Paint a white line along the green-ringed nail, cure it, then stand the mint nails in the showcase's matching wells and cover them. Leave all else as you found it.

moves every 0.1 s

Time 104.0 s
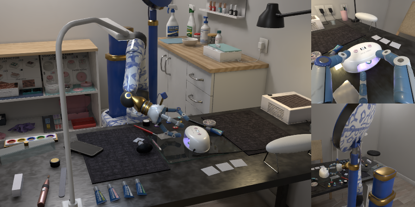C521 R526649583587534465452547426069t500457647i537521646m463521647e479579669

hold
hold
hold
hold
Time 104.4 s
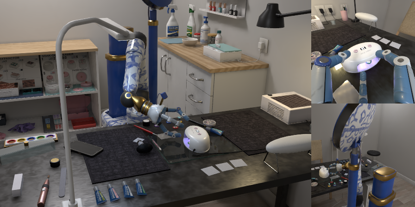C521 R526649583587534465452547426069t500457647i537521646m463521647e479579669

hold
hold
hold
hold
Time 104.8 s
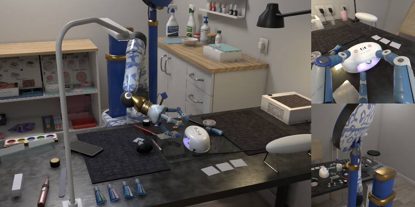C521 R526649583587534465452547426069t500457647i537521646m463521647e479579669

hold
hold
hold
hold
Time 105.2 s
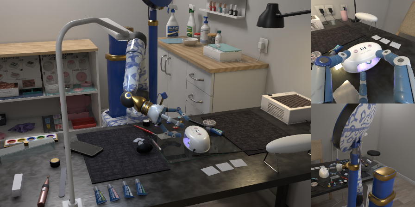C521 R526649583587534465452547426069t500457647i537521646m463521647e479579669

hold
hold
hold
hold
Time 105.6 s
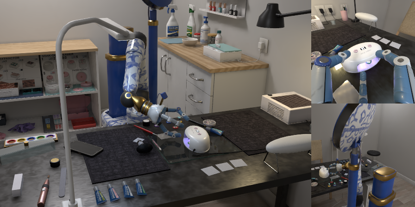C521 R526649583587534465452547426069t500457647i537521646m463521647e479579669

hold
hold
hold
hold
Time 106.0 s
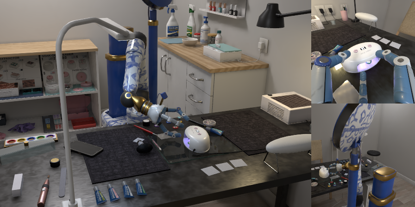C521 R526649583587534465452547426069t500457647i537521646m463521647e479579669

hold
hold
hold
hold
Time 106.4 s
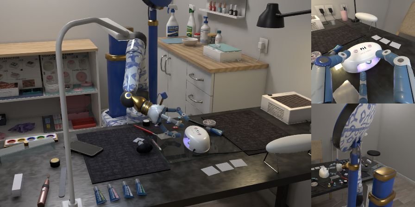C521 R526649583587534465452547426069t500457647i537521646m463521647e479579669

hold
hold
hold
hold
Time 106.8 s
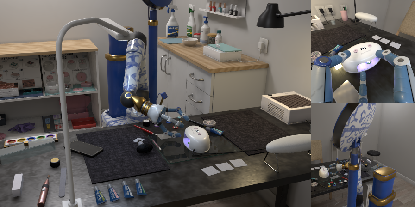C521 R526649583587534465452547426069t500457647i537521646m463521647e479579669

hold
hold
hold
hold
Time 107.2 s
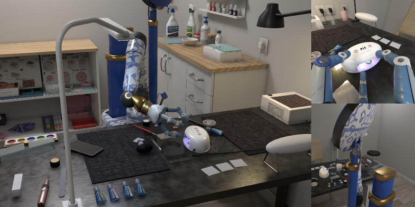C521 R526649583587534465452547426069t500457647i537521646m463521647e479579669

hold
hold
hold
hold
